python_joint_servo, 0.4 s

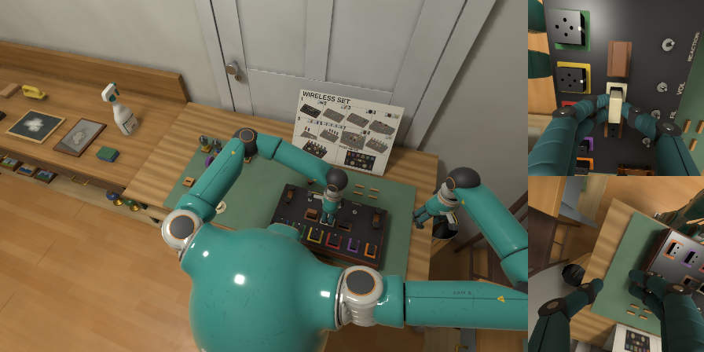R joints 87 103 -73 115 -75 85 94, 377 -409 216, 0 0 -100, -46 89 0, 34, tips 0 -26 145, 12 25 146, -12 25 147. L joints 107 19 -87 94 -84 75 98, 351 -106 110, -2 0 -100, 100 3 -2, 9, tips 0 13 145, 12 -14 146, -12 -14 146. Torso joints 472. Base. Camera -171 -143 1118, 50 27 -82, 36 -93 -8
right.servo_j([1.514, 1.799, -1.266, 2.001, -1.313, 1.478, 1.646])
right.gripper.move(0.034)
right.move_thumb(0.000, -0.026, 0.145)
right.move_index(0.012, 0.025, 0.146)
right.move_middle(-0.012, 0.025, 0.147)
left.servo_j([1.873, 0.323, -1.520, 1.639, -1.466, 1.317, 1.709])
left.gripper.move(0.009)
left.move_thumb(0.000, 0.013, 0.145)
left.move_index(0.012, -0.014, 0.146)
left.move_middle(-0.012, -0.014, 0.146)
torso.move(0.472)
base.move(0.000, 0.000, 0.000)

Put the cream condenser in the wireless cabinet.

right.servo_j([1.513, 1.798, -1.267, 2.000, -1.313, 1.477, 1.646])
right.move_thumb(0.000, -0.026, 0.146)
right.move_index(0.012, 0.025, 0.147)
right.move_middle(-0.012, 0.024, 0.147)
left.servo_j([1.878, 0.325, -1.517, 1.643, -1.462, 1.320, 1.711])
left.gripper.move(0.016)
left.move_thumb(0.000, 0.017, 0.145)
left.move_index(0.012, -0.018, 0.147)
left.move_middle(-0.012, -0.018, 0.146)
